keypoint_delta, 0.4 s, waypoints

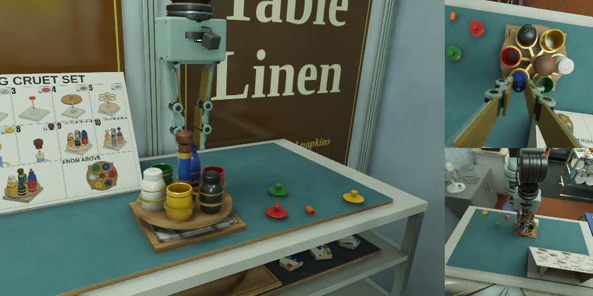R -61 216 703, 0 100 0, -88 0 -47, 27. Camera 381, 1 32 95, 100 -3 0

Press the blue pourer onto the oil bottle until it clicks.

R500496500495500498503500503
